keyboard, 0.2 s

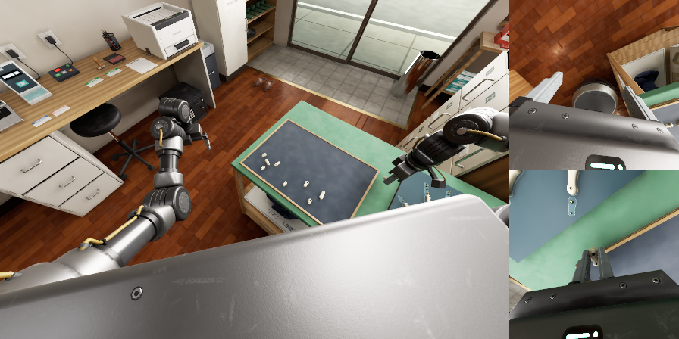R 526 591 302, 0 100 0, -87 -1 -49, 15. L -263 591 455, 0 100 0, 98 0 20, 110. Base. Camera 661, 0 86 51, 100 0 0

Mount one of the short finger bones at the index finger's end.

R> d56 f2 s10 e18 x14
